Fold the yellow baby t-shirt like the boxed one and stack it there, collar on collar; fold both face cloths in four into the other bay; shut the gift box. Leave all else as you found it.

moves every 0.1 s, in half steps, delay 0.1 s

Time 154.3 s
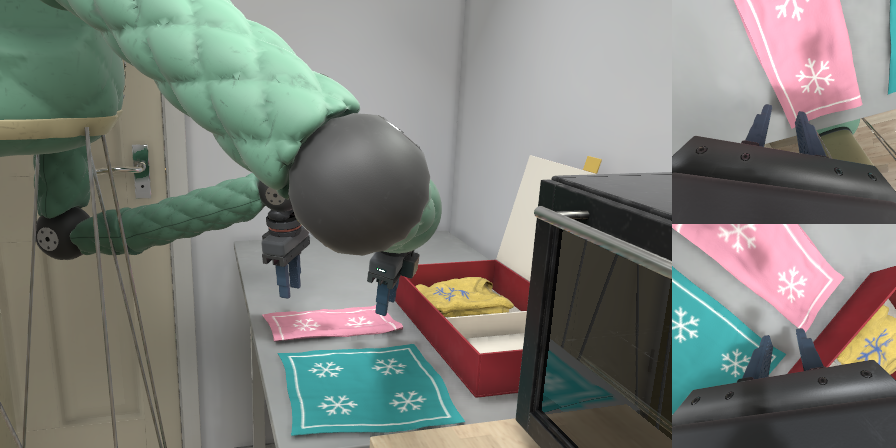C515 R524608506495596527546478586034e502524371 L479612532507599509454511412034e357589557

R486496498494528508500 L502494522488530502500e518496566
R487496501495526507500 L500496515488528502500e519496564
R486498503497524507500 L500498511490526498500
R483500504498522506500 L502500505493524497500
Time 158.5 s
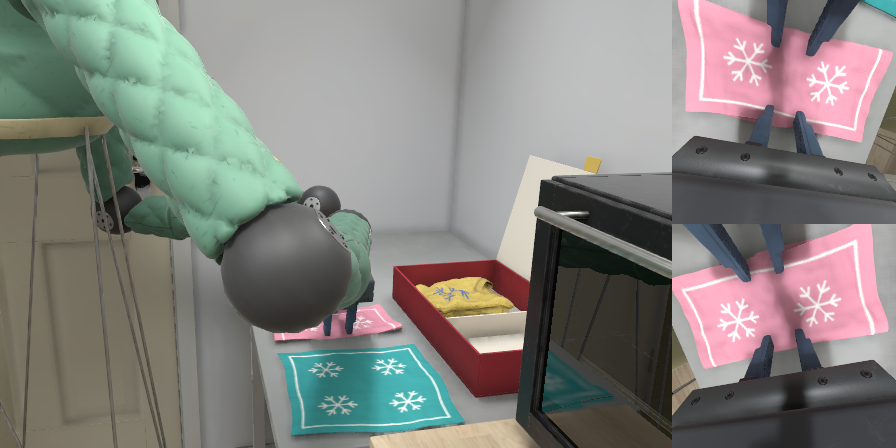C515 R503625512495597526598500521029e488544377 L496625534506596472402500478029e373584588

R498502499500500500497
L497504501500500500497
R498502499500500500497
L497504501500500500497
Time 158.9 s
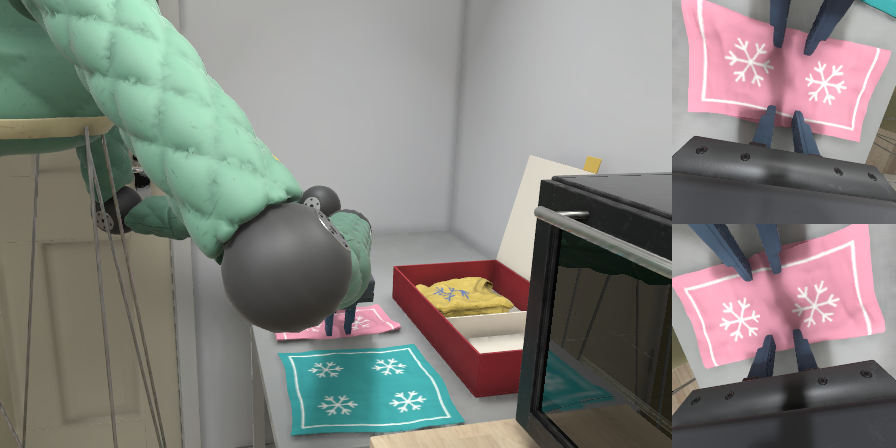C515 R503625512494596526598500521023e488544377 L496625534506596471402500478024e373584588

R497502501498500499497
L499504502500500500497
R497502501500500500497
L497504501500500500497
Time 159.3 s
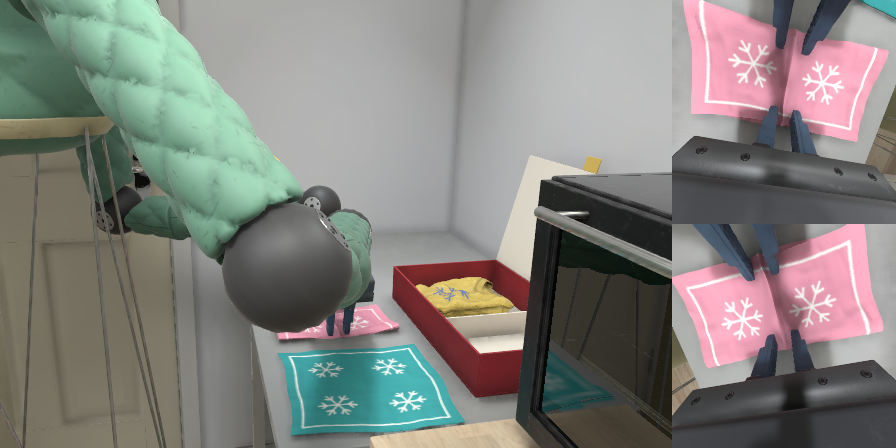C515 R503625513495597526598500522018e488544377 L496625534506596471402500478019e373584588

R498502499500500500497
L497504501501500498497
R496502498500500500497
L497504501500500500497
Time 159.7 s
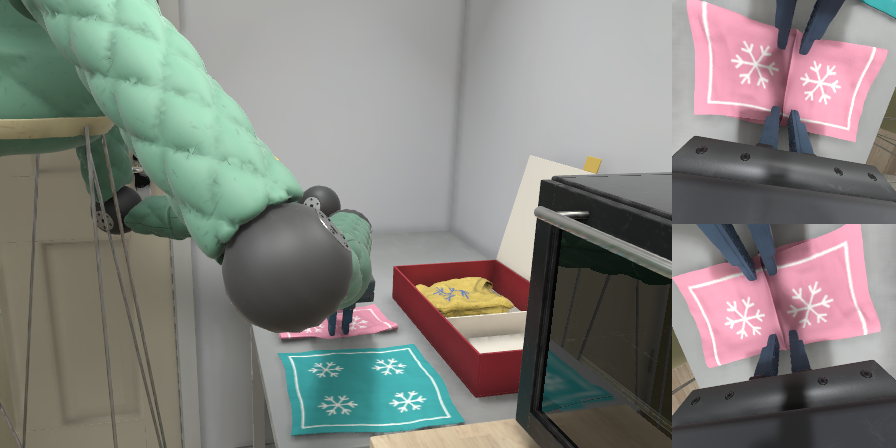C515 R503625513495596526598500522013e488544377 L496625534507596471402501478014e373584588

R496502500498500499497
L497504501500500500497
R497502501500500500497
L497504501500500500497
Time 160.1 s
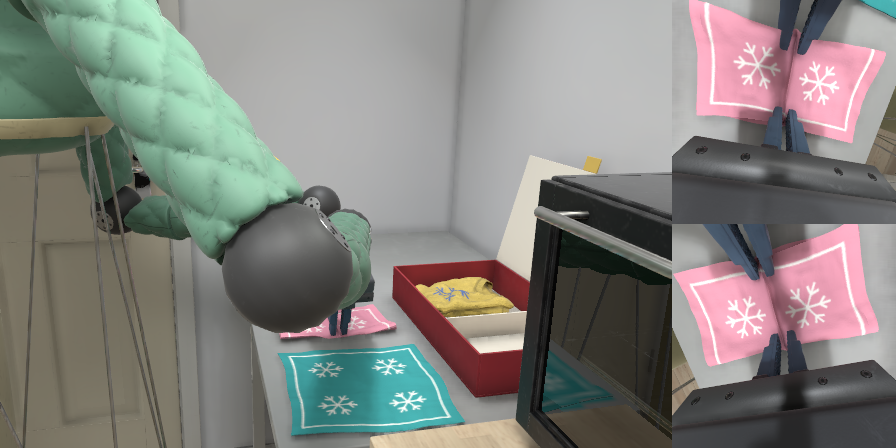C515 R503625513495596526598499522005e488544377 L496625533507596471402500478003e373584588

R496502498500500500497
hold
hold
hold
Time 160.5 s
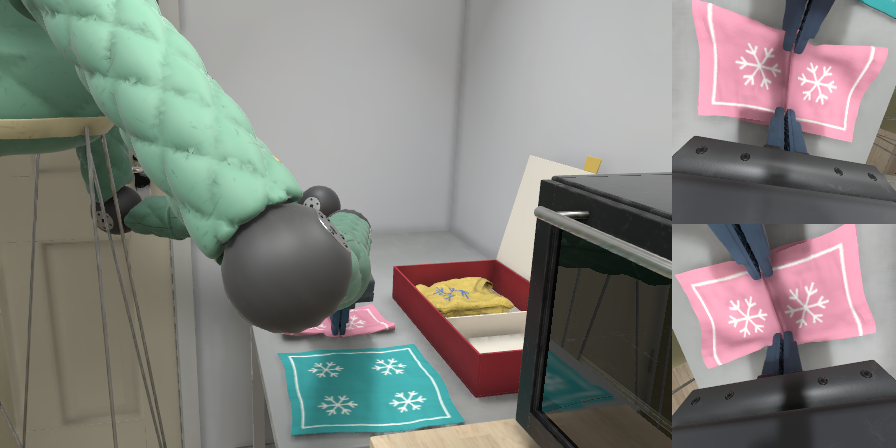C515 R503625513495596526598499522002e488544377 L496625533507596471402500478003e373584588

hold
R496502498497502501508
hold
R498502499500500500500
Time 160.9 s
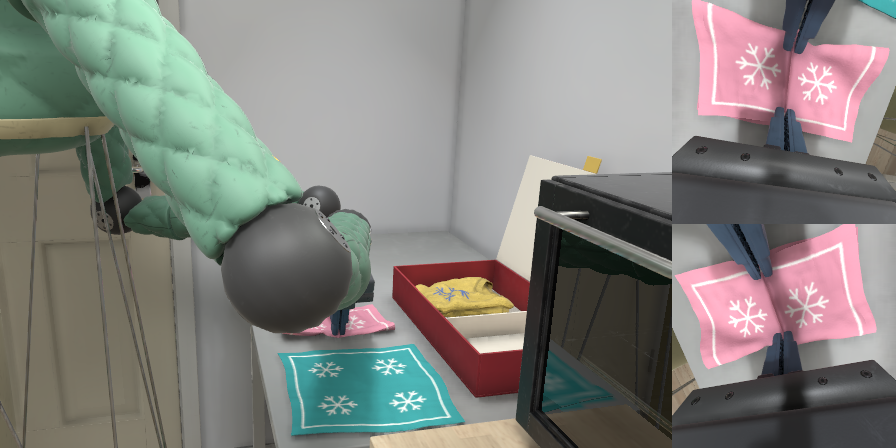C515 R503625513495597525598500521003e488544377 L496625533507596471402500478003e373584588

R498502499500500500508
hold
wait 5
R498502499500500500504 L497504501500500500497
hold
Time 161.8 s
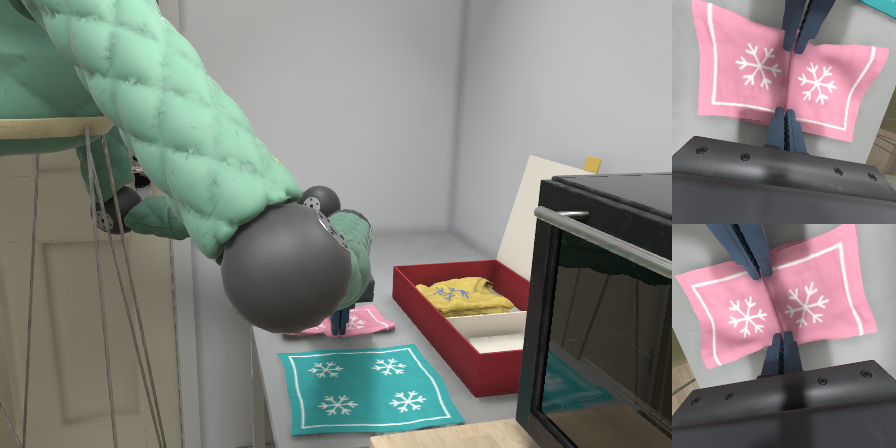C515 R503625513495596526598500521003e488544377 L496625533507596471402500478003e373584588

hold
L497504501500500500504
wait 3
R498494499498500499500 L497496501
R498484499499500497500 L499486502501500498500
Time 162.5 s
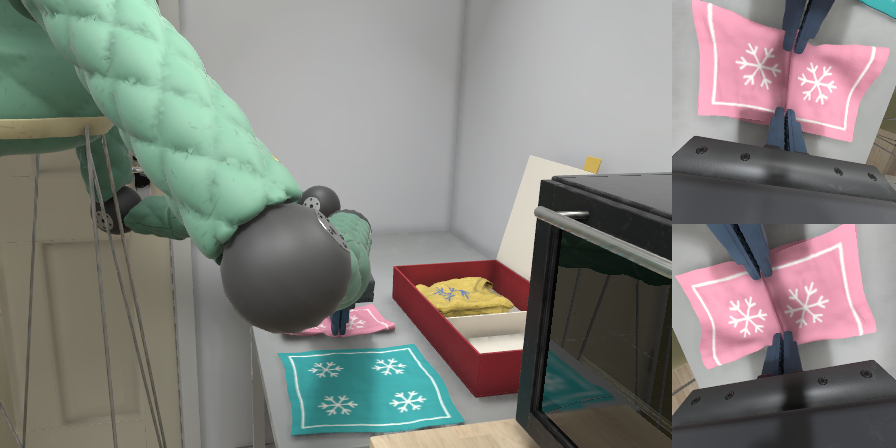C515 R503625512495596526598500521003e488544377 L496624533507595471402500478003e373584588

R497472501 L499474502502500496500
R496464500500500496500 L499466502502500496500
R496460500500500494500 L499460502502500496500e509500499
R496458500 L498458504502500496500e509500499
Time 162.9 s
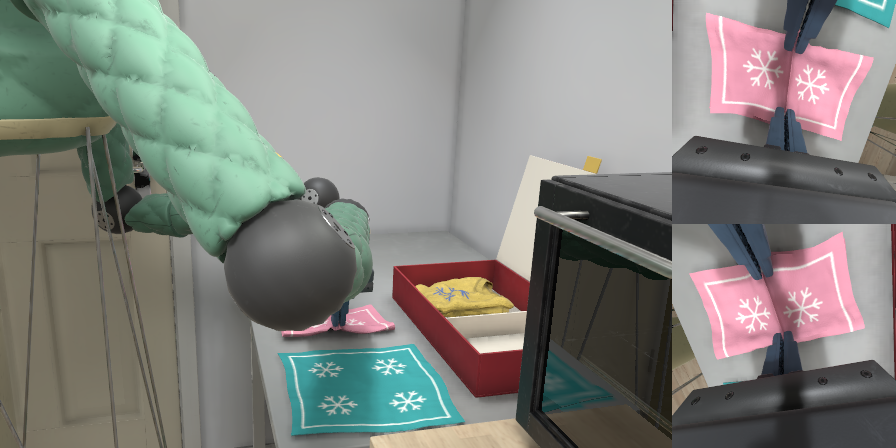C515 R503617512498596526598496521003e488542375 L497617533509596472402503478003e373584589

R498458499502500496500 L499456502502500494500e510500502
R500458500502500496500 L499458502
R500464500500500496500 L499464502500500496500
R499470502500500496500 L499470502500500496500
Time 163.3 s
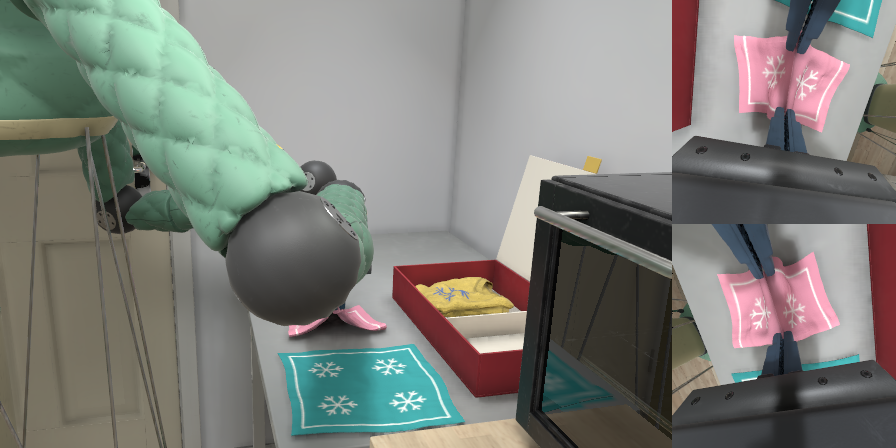C515 R503610512500596527598494521003e490540374 L497610534512595473403506478003e374584589

R497482501
L497494503
L497498503
hold
hold
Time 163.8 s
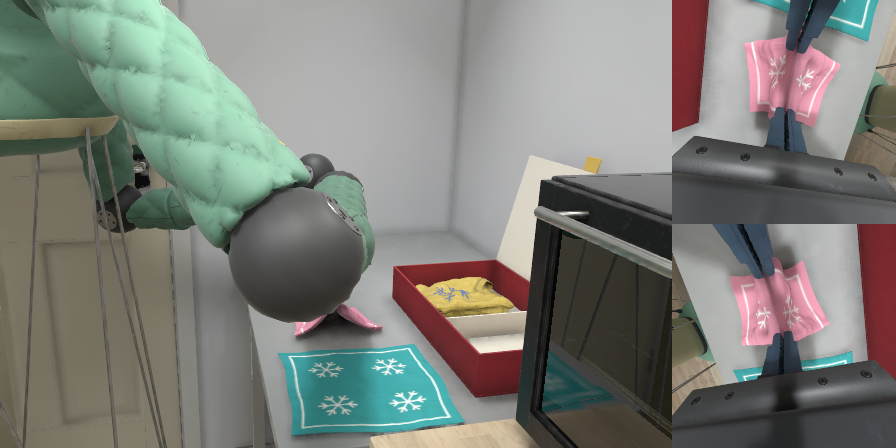C515 R503608512501596527598493521003e490540373 L497608534513595473403507478003e374584590

R497498501
Re484518506
Re463538506
Re451548508 L497498501
Re450548510
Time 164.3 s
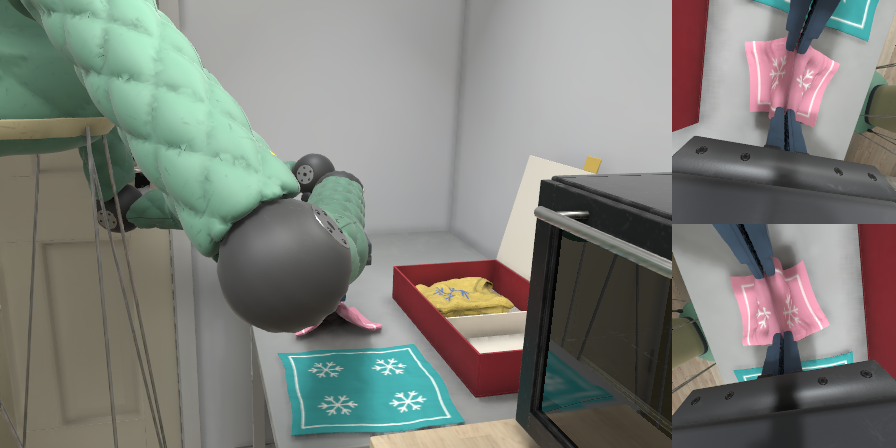C515 R503608512501596527598493521003e483546374 L497608534513595473403507478003e374584590

Re449548513
Re448548515
Re447546517
Re446546521
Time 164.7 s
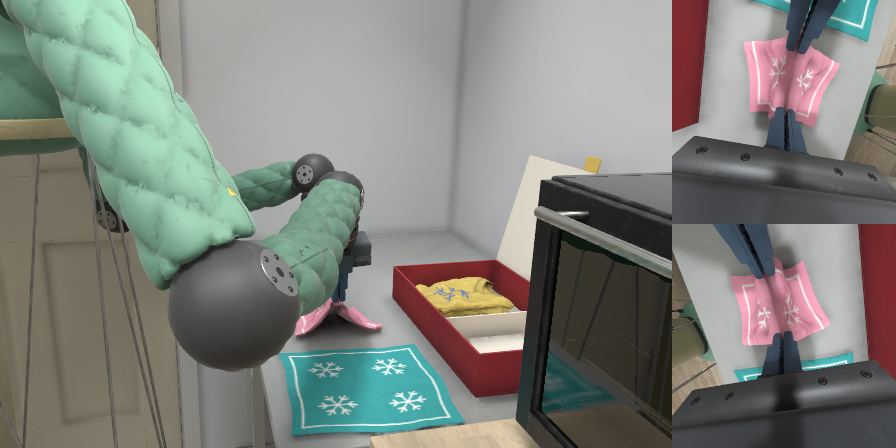C515 R503608512501596527598493521003e472556376 L497608534513595473403507478003e374584590

Re445546523
Re443546526
Re442544530
Re443542533
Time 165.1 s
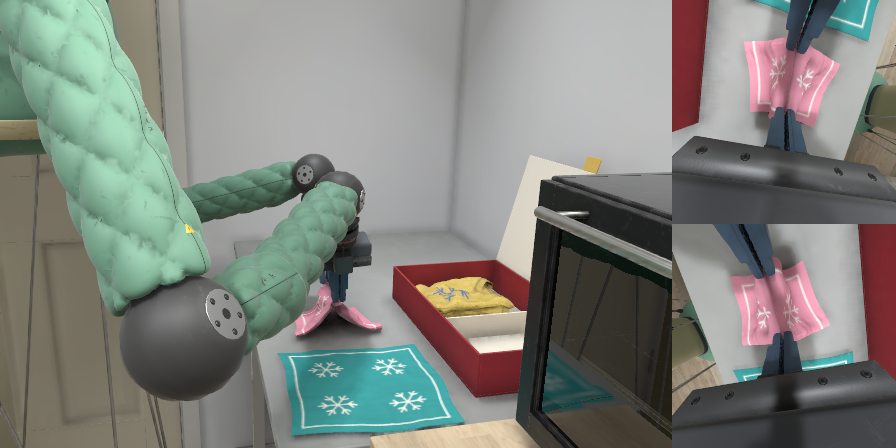C515 R503608512501596527597493521003e459565380 L497608534513595473403507478003e374584590

Re441542536
Re457532530
hold
hold
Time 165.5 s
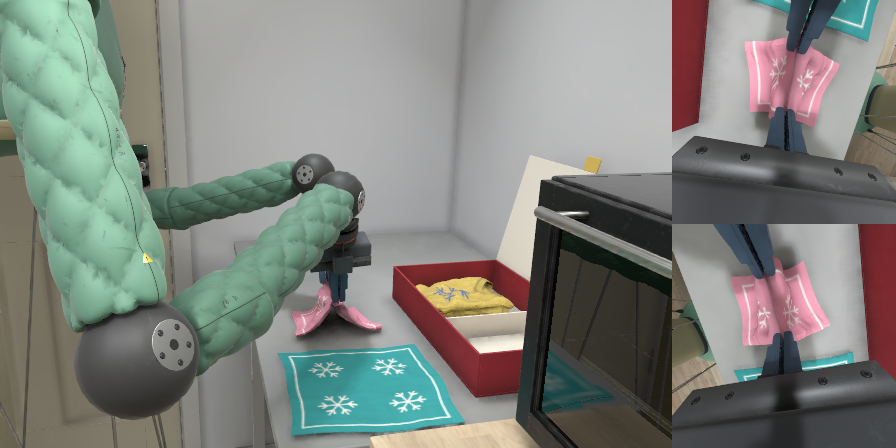C515 R503608512501596527597493521003e449572385 L497608534513595473403507478003e374584590

hold
hold
R498480499499500497500 L499480502501502498500
R499462497 L502462501502502496500
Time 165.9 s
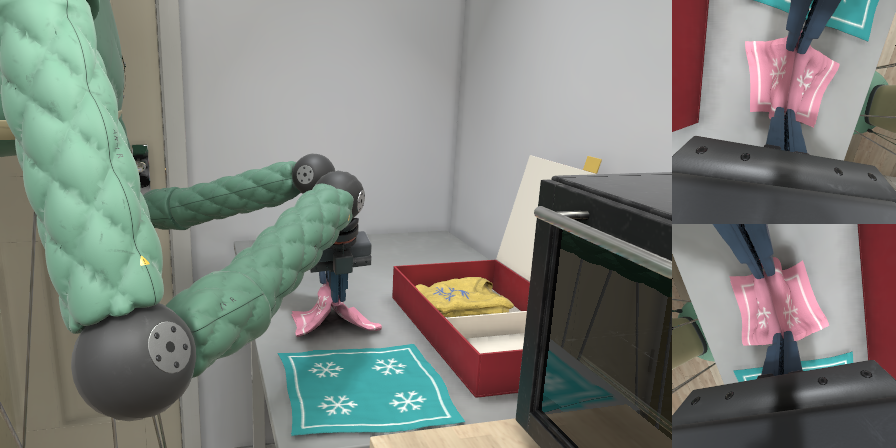C515 R503608512501596527597493521003e450571384 L497608534513595473403507478003e374584590

R502454496500500496500 L502452501502500494500
R503452497500500494500 L503450499502500494500e518498499
R505450498500500494500 L504450500502500494500e519498495
R505450498500500494500 L507450499502500494500
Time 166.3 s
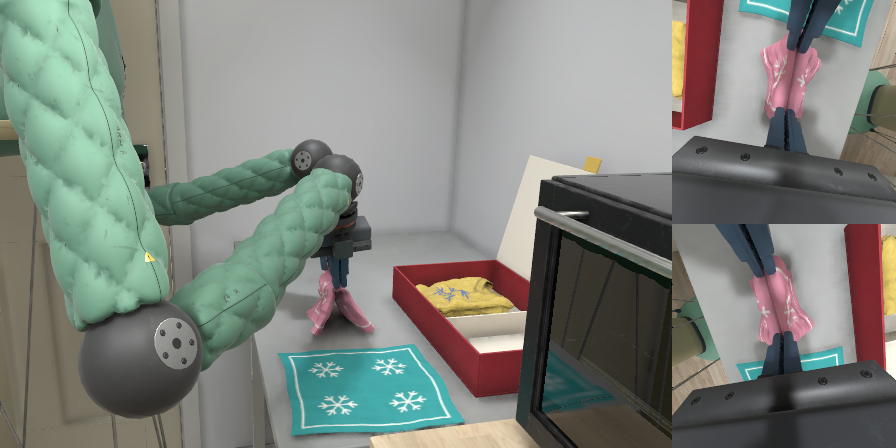C515 R504598512505596527597489521003e452570384 L498598533516595474403511479003e377584590

R506456496500500494500e514498504 L509454499502500494500
R509458495500500494500e512498503 L510458498501500492500
R511462494500500494500 L511462494500500494500
R515462491500500494500 L515464491502500494500
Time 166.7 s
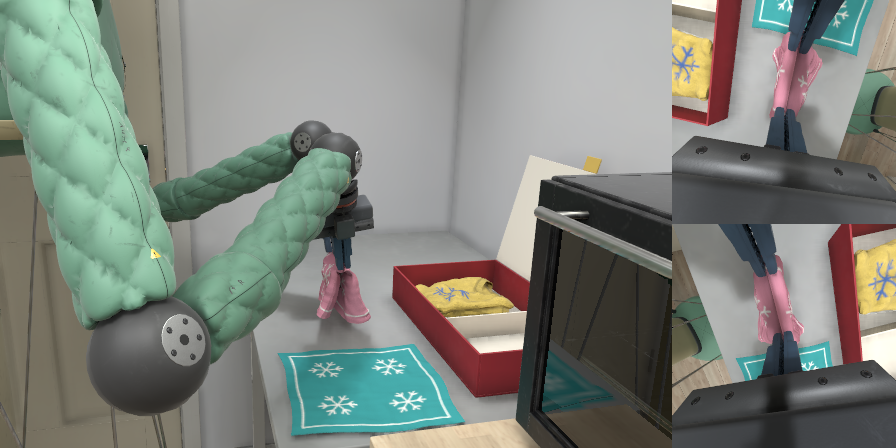C515 R506589511509595528597484521003e454569383 L500589533521594475403516479003e381583590

R521466485500500494500 L522464488502500494500
R527466481500500494500 L529464482500500494500
R533466477502500494500 L533466477500500494500
R537466474502500494500 L537468474502500494500
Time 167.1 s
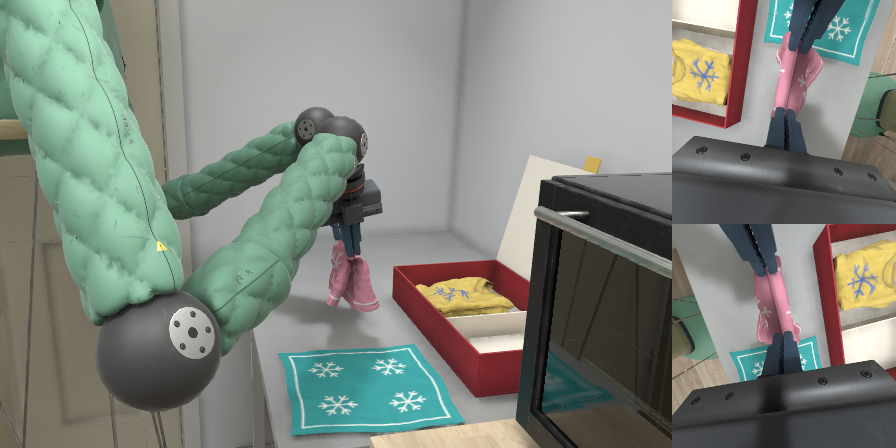C515 R511582508513595529596480521003e458566380 L506582529524594475404520479003e389583588

R540468471500500494500 L540468471502500494500e555498473
R542470472500500494500 L544470473500500494500e555496471
R547472472500500494500 L547472472500500494500e555494473
R547474470 L548474473501500492500
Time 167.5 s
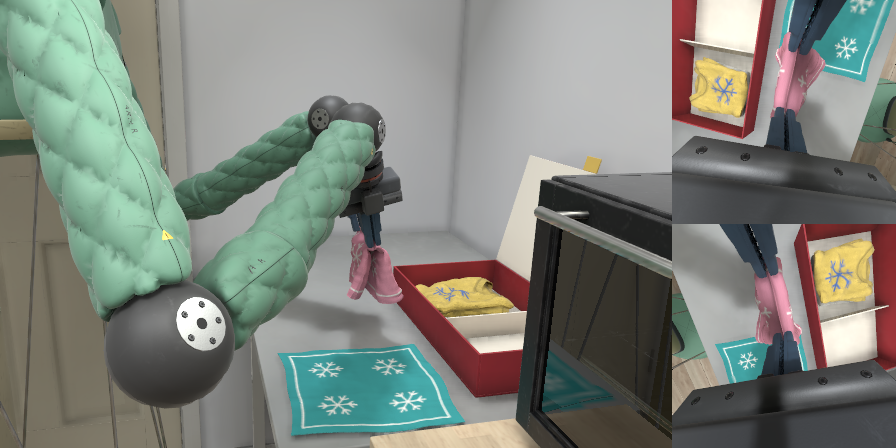C515 R520576501517594530595476521003e462561375 L516576523528593476405523480003e400582582

R547478472500500496500 L547480472
R546482474500500494500 L546482474502500494500
R547486476500500494500 L547486476502500494500
R546490478502500494504 L545490480500500494500
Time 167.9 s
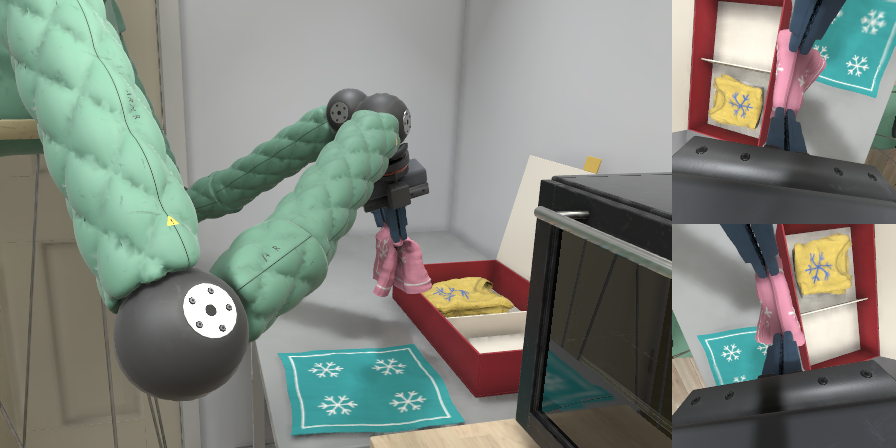C515 R532572495521593531594472521002e465557371 L528572516532592478406528480003e410580578

R547494481502500494500e510492496 L544494482500500496500
R546496483500500496500 L544496482500500496500
R550498484500500496500 L548498483502500494500
R554498484500500494500 L554498484500500494500e544486477
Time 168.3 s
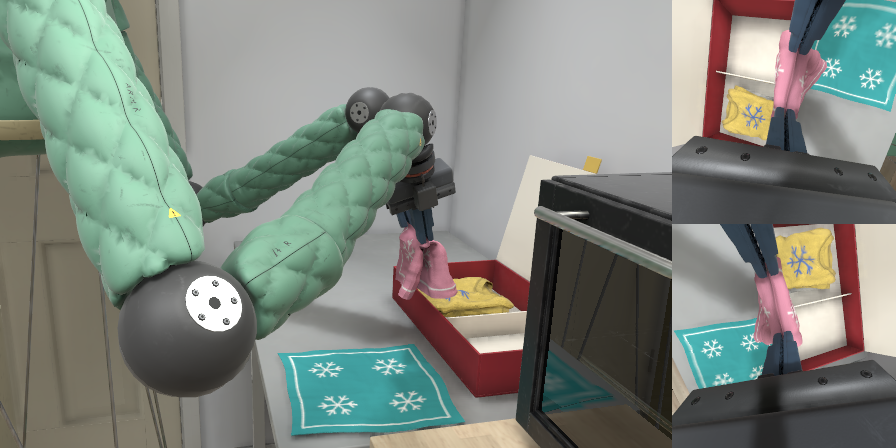C515 R542572491523592531593470521002e468554369 L537572512534591478407530480003e418578575

R554502484500500494500 L556500485500500494500e545484475
R559500483 L561500484e549482477
R563500483502500496500 L563500485500500494500
R565502484500502494500 L563502485500500494500
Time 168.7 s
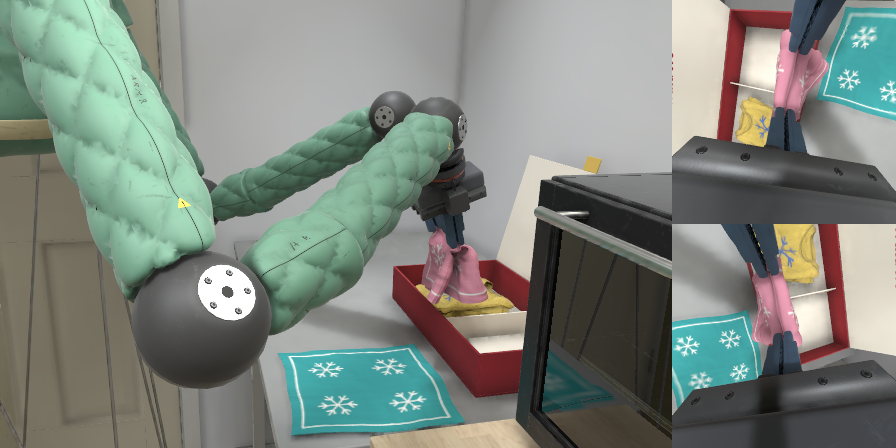C515 R555573487526591532592467521002e471552369 L550573508537590478408533481003e427575570

R564502486500502494500 L564502488502500494500
R562502487500500494500 L562502487502500494500
R562502487 L562502487500500494500
R560502486502500494500 L559502488
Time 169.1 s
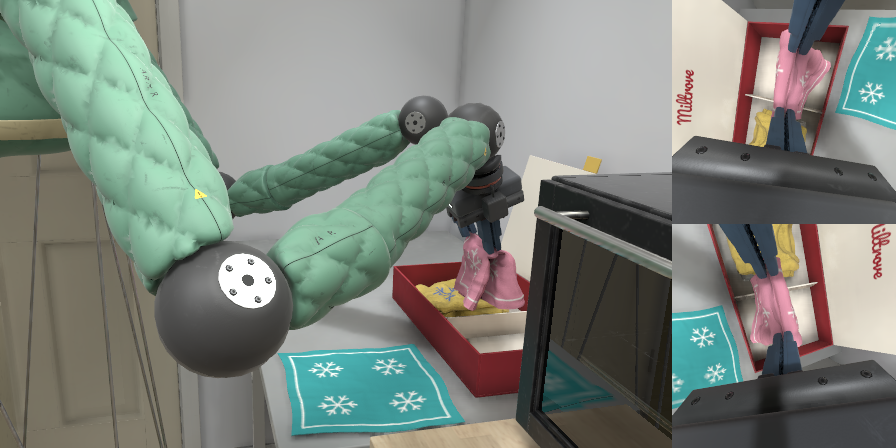C515 R569574484529590533591463520002e476550371 L564574505540589479409537481003e437570567

R559500488e521498522 L559502488500500496500
R555502488500500496500e520500524 L557502489
R553502492500500496500 L551502491502498496500
R549502492500500496500 L547500491502498494500
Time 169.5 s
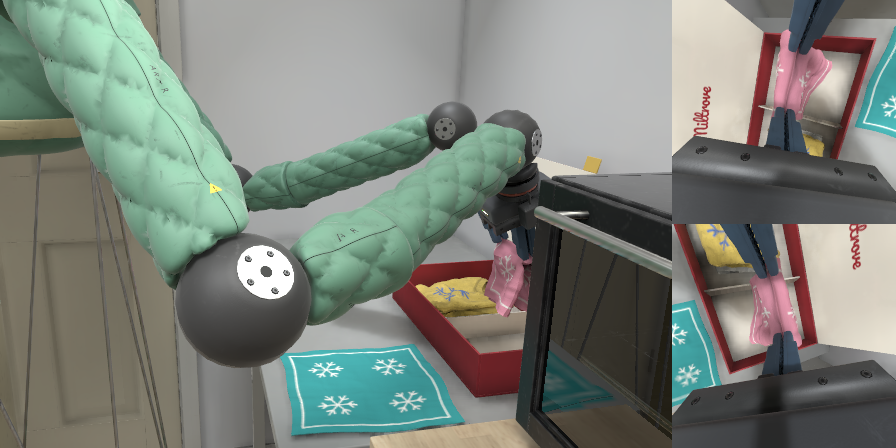C515 R582575481531589533590461520002e479549373 L578576502542588479410539481003e445565563

R542500492500500496500 L542502492
R537498494 L537500494500500496500e533478477
R530500495 L530498495
R523500497501502498500 L523498497
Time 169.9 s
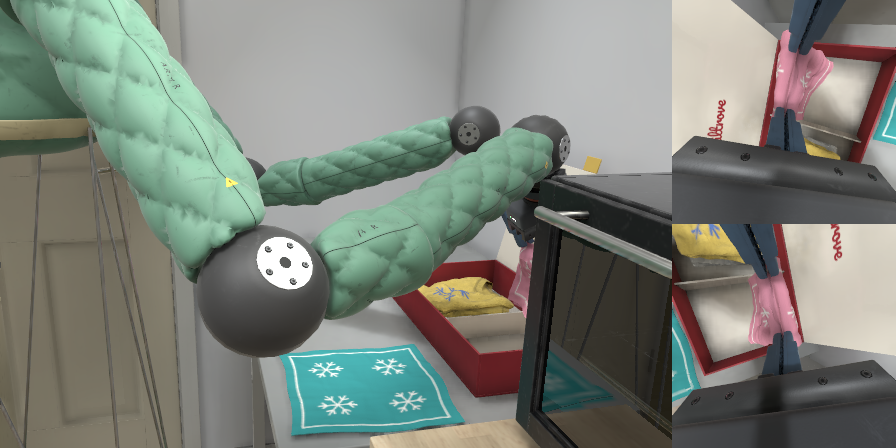C515 R592576480533588534589459520002e483548376 L587577501545587480411541481003e450562560

R514498497 L515498500501500498500
R510496498 L509496499
R504496500499500497500
hold
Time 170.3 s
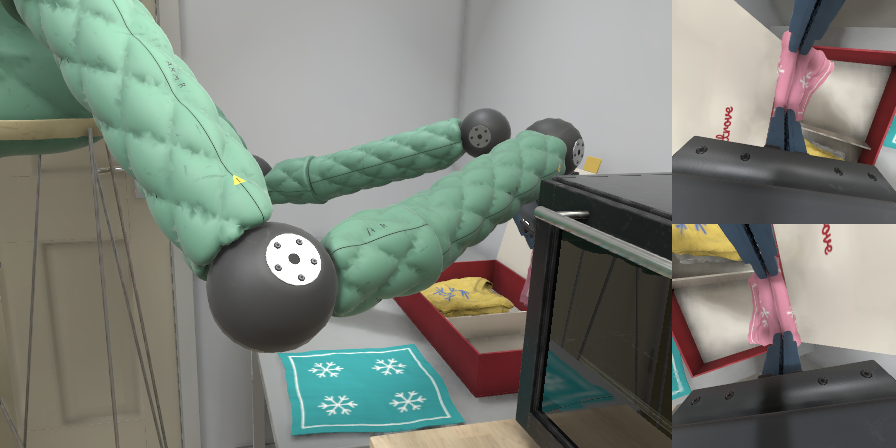C515 R595577479534588534589458519002e484548376 L591577500545587480411542481003e452560559

hold
hold
hold
hold
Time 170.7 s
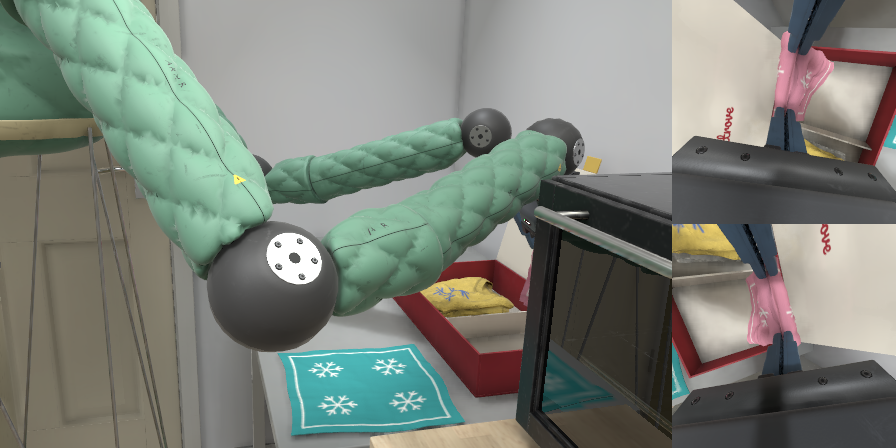C515 R596577479535588533588458519002e483548376 L591577500545587480411542481003e452561559

hold
hold
hold
R501502503502500496500 L502502505500500496500
R507510503503500493500 L510510508499500491500
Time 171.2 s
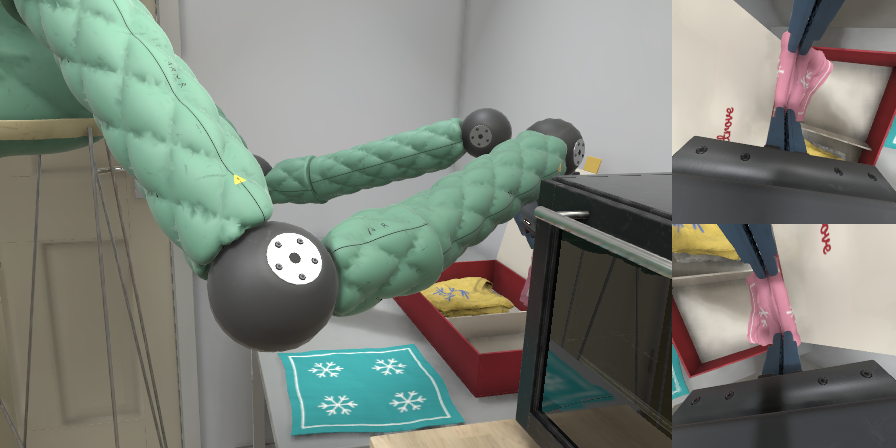C515 R596577479535587534588457519002e483548376 L591577500546586480412543481003e452561560

R513518505504500491500 L513518510500500489500
R516524509503500488500 L515522511503500488500
R515528511502500486500 L517528511504500486500
R515530511502500484500 L517530511504500484500
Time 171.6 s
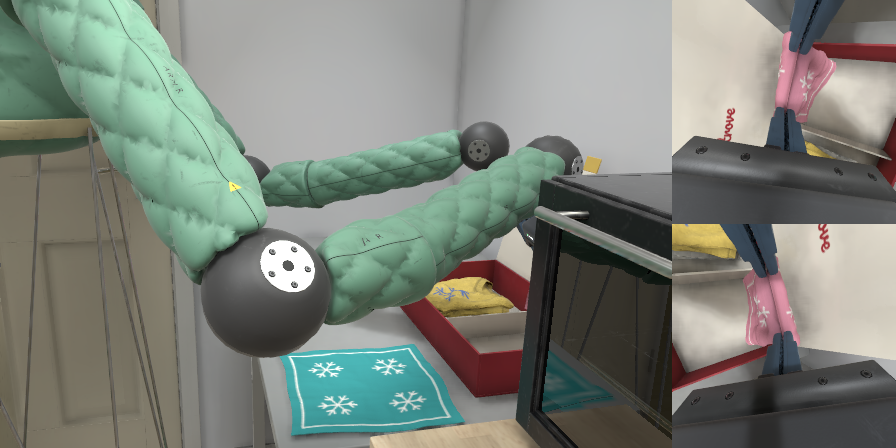C515 R600583480542583536584450518002e481550378 L595583502553583481416550482003e450562561

R516532509504500486500 L517530511504500484500
R512532507503500488500 L513530510501500487500
R508530506502500490500 L508532508500500489500
R504530506502500490500 L504530506501498492500
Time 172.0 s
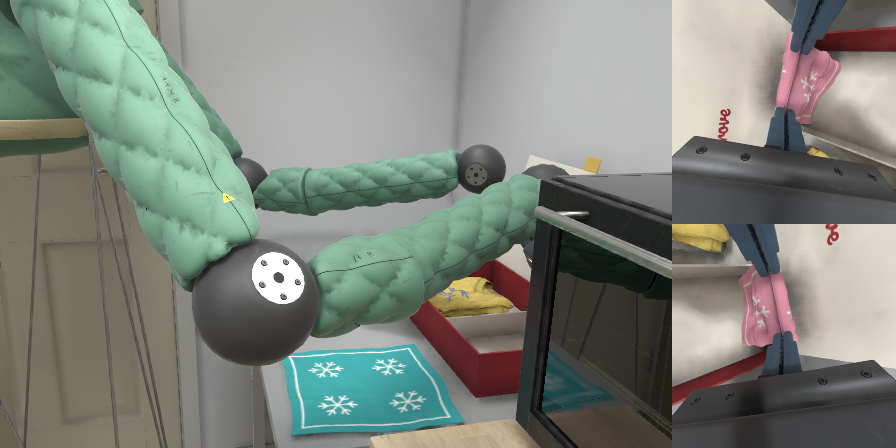C515 R603591482549578538580442517002e479554380 L598590504561577482421559483003e448564562

R500528504 L500528504502498494500
R497528501500502496500 L497528503502500494500
R496522500500502496500 L493524501
R491520501e494512515 L491520501
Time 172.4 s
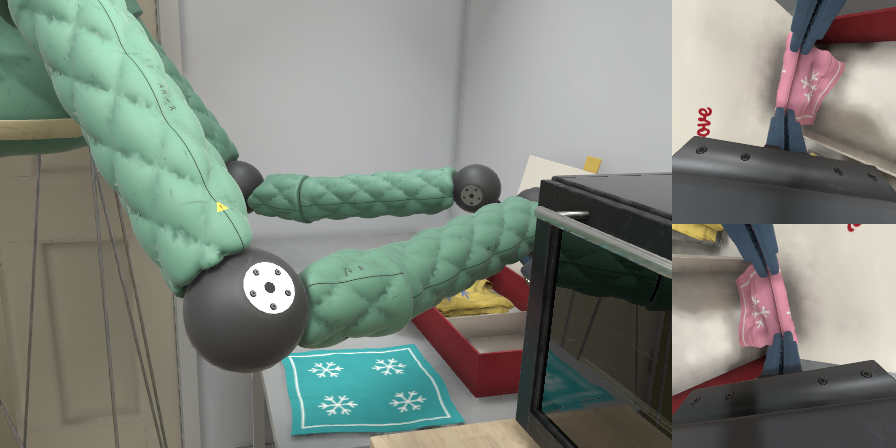C515 R603597483552576538577439516002e476556381 L598597504564575484423562484003e446565561

R486512498e495508511 L487512501
R480506496499500502500e498504506 L481506499499500502500
R474502496498500504500e498502499 L474502496498500504500
R467500495498500506500e498500495 L467502495500500506500
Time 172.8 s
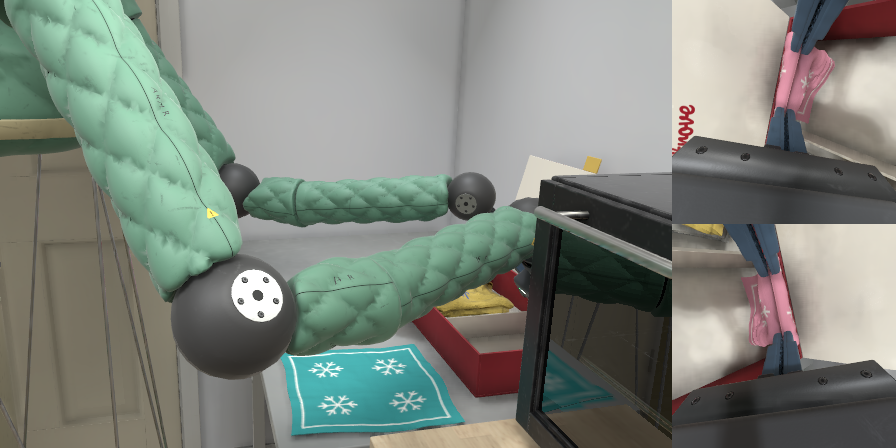C515 R599600482551577538578440517002e473557380 L595600503563576483422560483003e443567561

R464500493499500508500e498500495 L465500496499500508500
R464502493498500510500 L463502495499500508500
R464506493498500510500 L463506495498500510500
R466506494497500512500 L465508496497500512500
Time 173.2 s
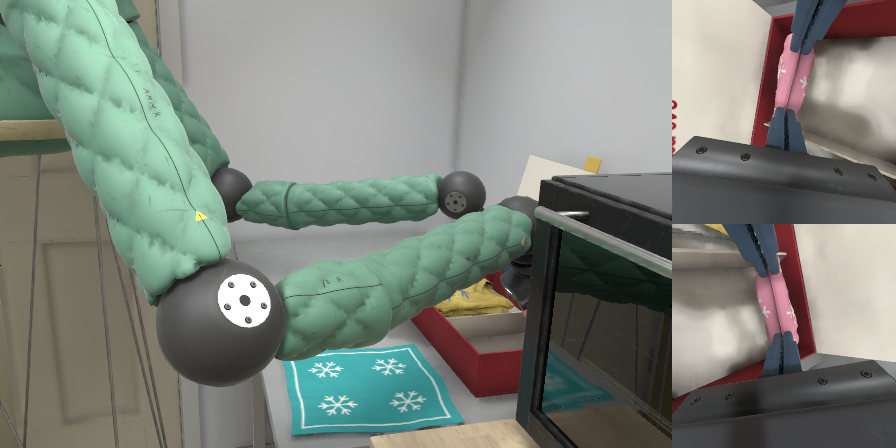C515 R592601480546581537582445517002e471557377 L588601502557580482418555483003e440569562

R467508495496500514500 L467508495496500514500
R472506495496500514500 L471508497496500514500
R482502497 L481502499
R492498499
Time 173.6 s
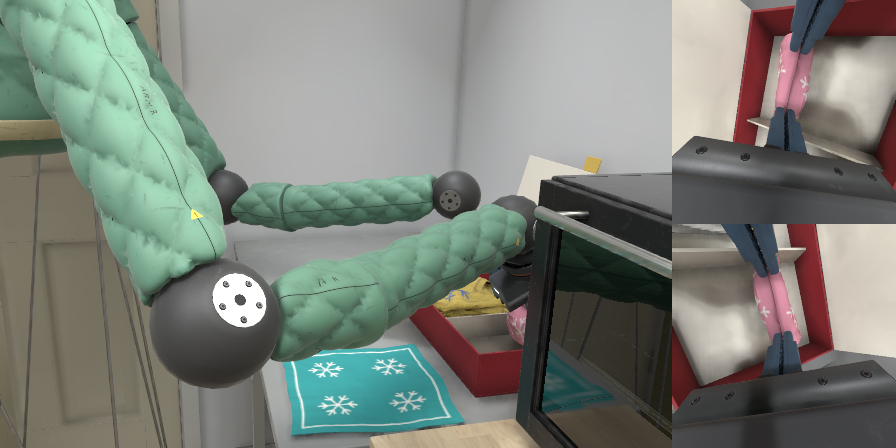C515 R587603479539585535586453518002e471556376 L582603501551584480414548482003e438570562

hold
hold
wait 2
R490502498498500506500 L489504500499498508500e511494483
R483510495495500511500 L481512499498498514500
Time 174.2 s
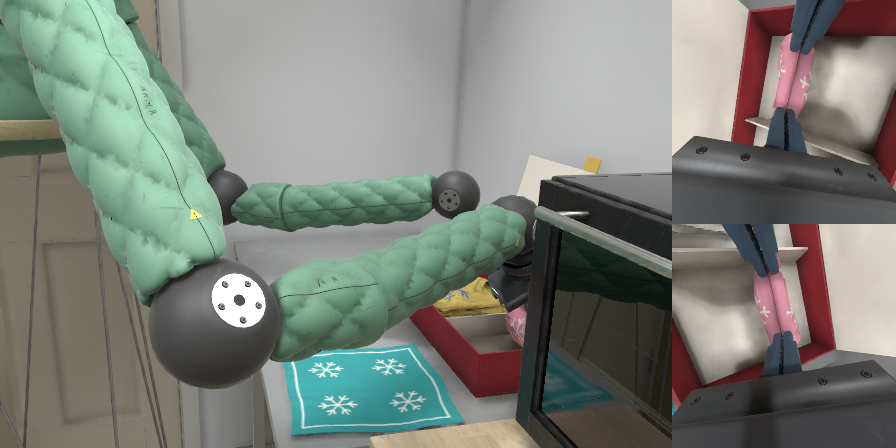C515 R586603479538586535587454519002e471556375 L582603501549585480413546481003e438570561

R476516494494500515500 L476518496498498516500
R474518496495500517500 L474518496498498516500
R472518495495500517500 L471520497498500516500
R470520494495500517500 L469520496497500518500
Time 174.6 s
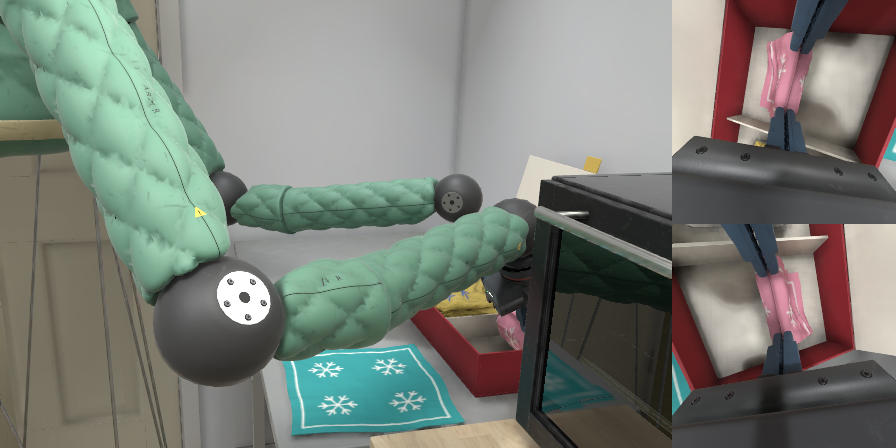C515 R581608478527591532592465520002e472556376 L577608499538590479408534480003e438570559

R470522494495500517500 L471520497497500518500
R473522493497500518500 L471520497498500516500
R474520494498500516500 L474520496496500516500
R474522496496500516500 L474522496495500517500
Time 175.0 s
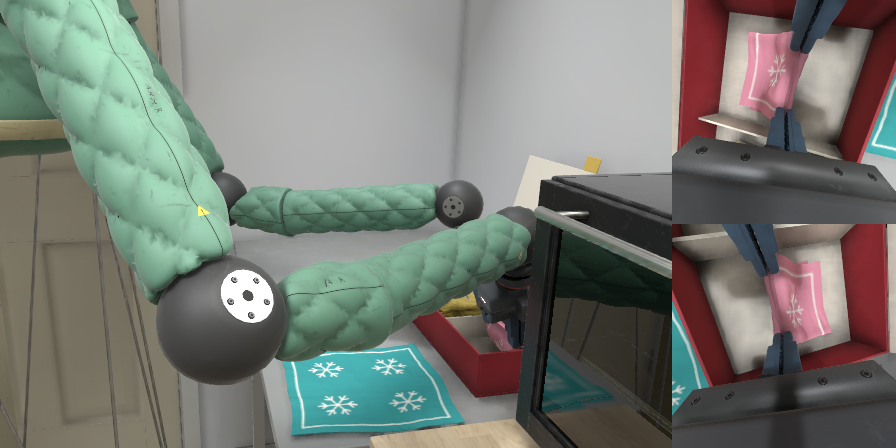C515 R576613476515594530595478521002e472556376 L571613498527593476405522479003e438571557

R472524495495500517500 L473524497497500518500
R472524495495500517500 L471526497497500518500
R474522495496500516500 L473522497498500516500
R478522495496500514500 L477520499498500514500
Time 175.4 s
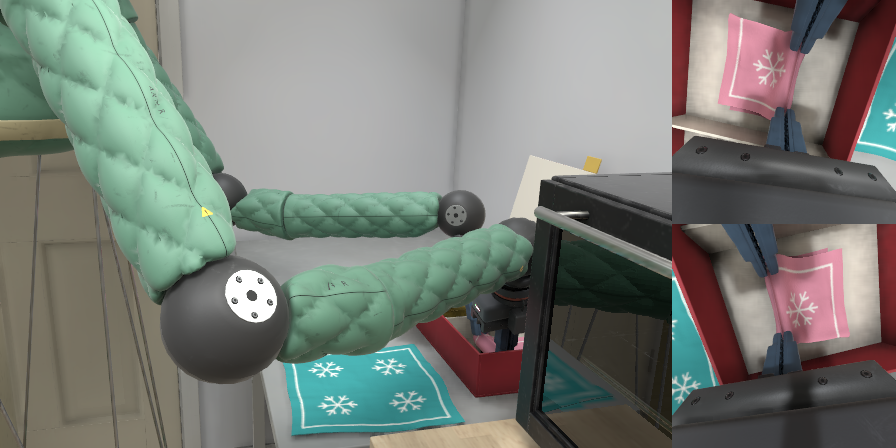C515 R571619475504596527597490521002e473557378 L566619497515595473403509478003e438570556

R482516497497500512500 L483514499498500510500
R486510498499500508500 L487510499499500508500
R492502499498500504500 L491504501
hold
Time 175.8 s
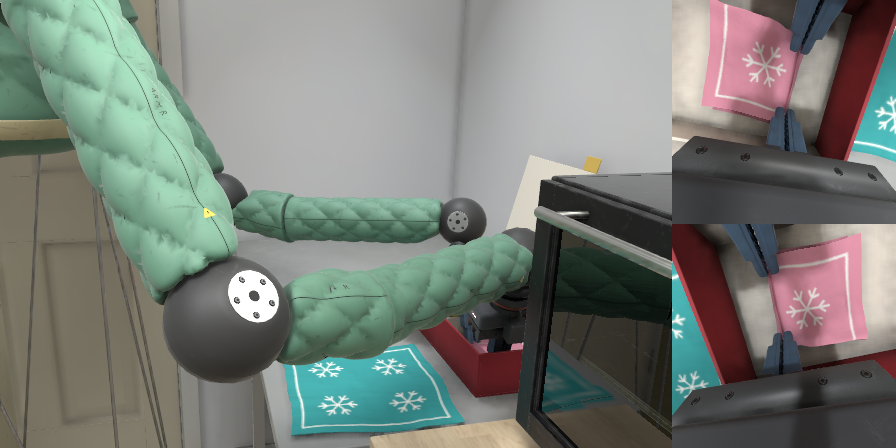C515 R568622475498596526598496521002e473557379 L563621496509596472402503479003e439570555

hold
hold
R498498499499500502516 L497502503500500500516
L497500503
hold
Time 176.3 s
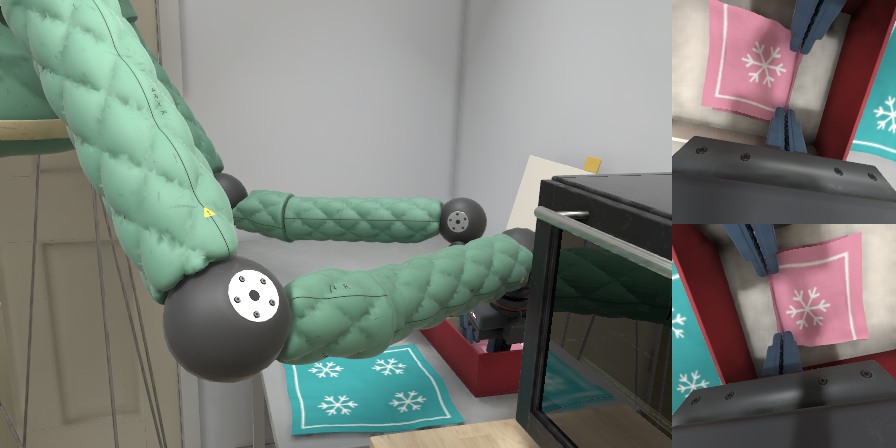C515 R568622474497597526598497522012e473557379 L563622496509596472402503479005e438570555

hold
R497494503
hold
R496492500 L496492500
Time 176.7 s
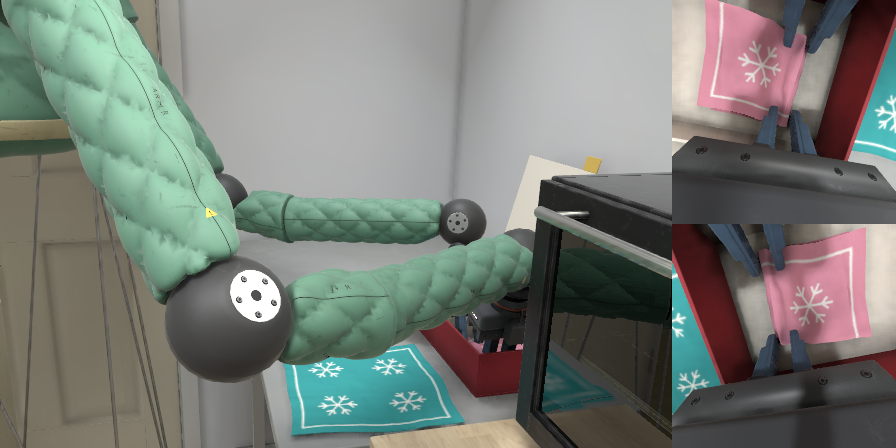C515 R568622475497597526598497522018e473557379 L563622497509596472402503479019e438570555

R492492499 L492492499
R486490498 L486490498
R481490499 L482488497
R483486499 L484484498
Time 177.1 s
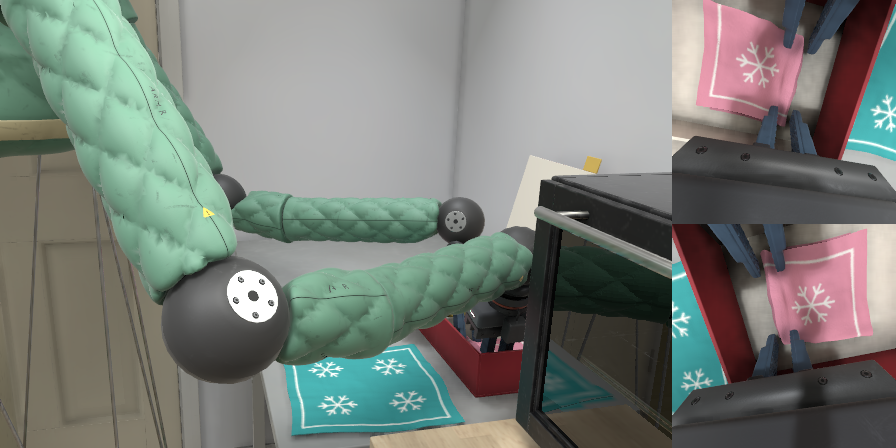C515 R566621474497597526598497521018e472557377 L561621496509596472402503479019e436571555

R487478499 L487478499
R494468500 L493472501
R496460500e507496503 L496462500
R496454500e507496503 L496454500
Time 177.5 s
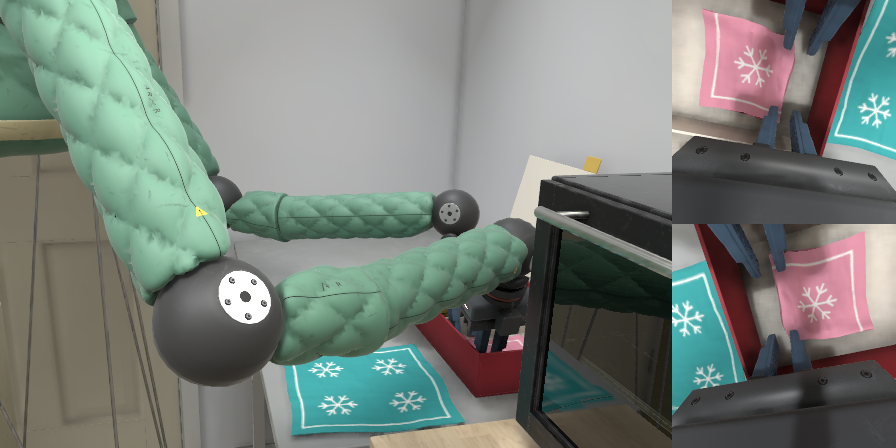C515 R564616474497597526598497522018e472556375 L560616496509596472402503478019e436572556

R494450500 L493450501
R492446499 L491448501
R489444500 L487444499
R487448499 L487446499e510494491
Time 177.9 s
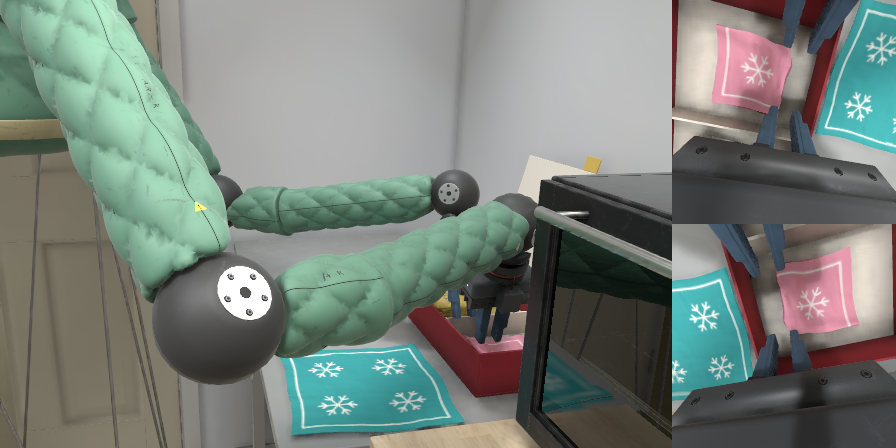C515 R563606474497597526598497521018e472553372 L559606495509596472402503478019e436571557

R489464500 L491464501
hold
hold
hold
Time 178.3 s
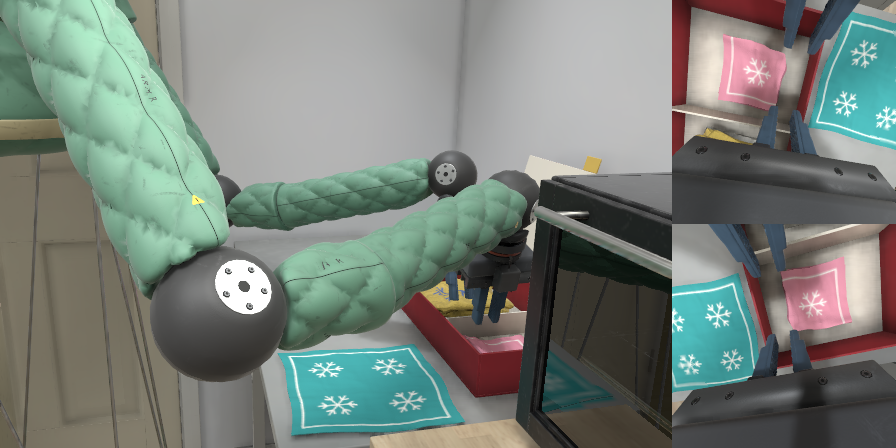C515 R562600473497597526598497521018e473552371 L557600495509596472402503479019e436572556

hold
R497496501
R493494497498502499514 L496496500500500500514
R486494492498504499500 L491494501500504500500
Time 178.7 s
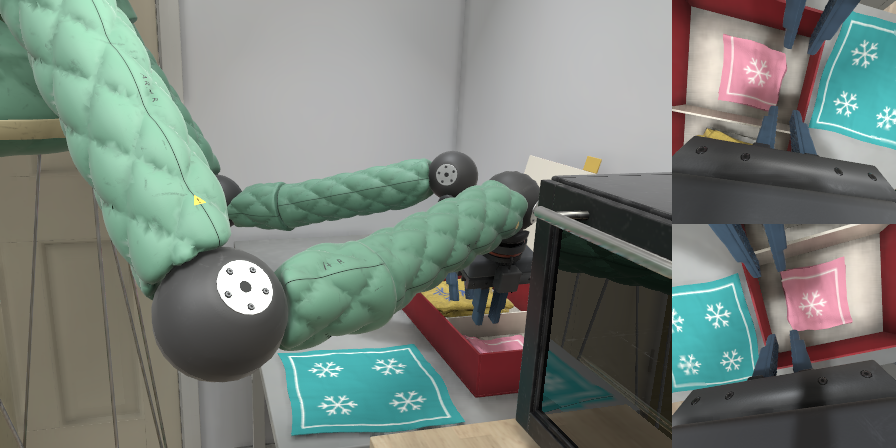C515 R562600473497597525598497521018e472552371 L557600495509596472402503479019e436572556

R478494486500506500500 L488494502503506499500
R471492481500510500500 L488494504503508499500
R468490478498512499500 L486494503503510499500
R462492476497514501500 L483494504503512499500
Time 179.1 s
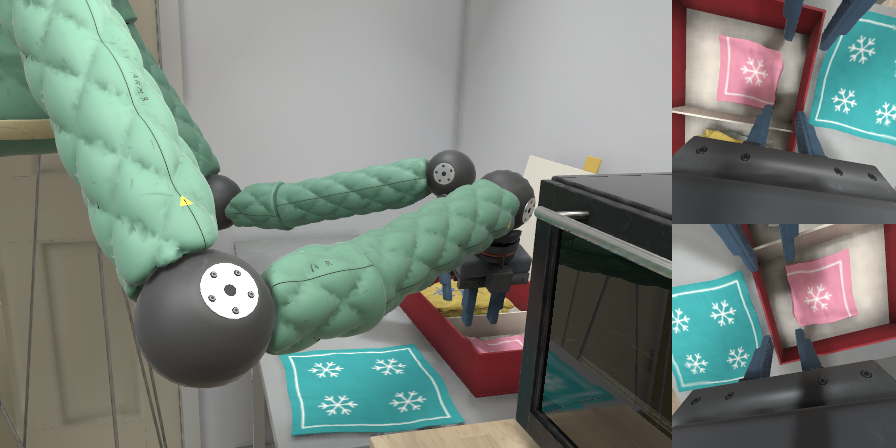C515 R557600470499597525599497516032e468552366 L556600495508596473401504483033e436572558

R458492476497516501500 L483494504503514497500
R454492474497516501500 L483492504503516497500
R453492472497518501500 L483492504503518497500
R451492473497520501500e461502475 L481494503505518498500
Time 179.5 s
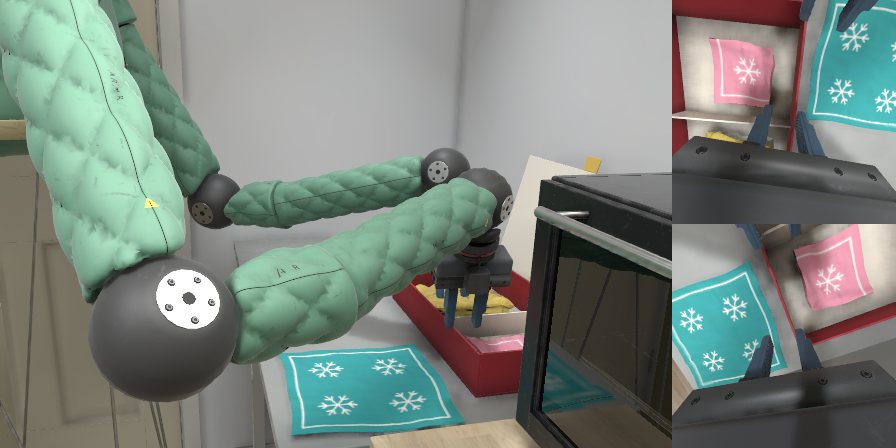C515 R549598464501597523600498504032e460551359 L552599496507597475400506494033e435572562

R448494474497522501500 L482494501505518498500
R446494473496522500500 L482492501505518498500
R445494477496522500500 L483494504505520498500
R448494480497522501500 L483496504505520498500
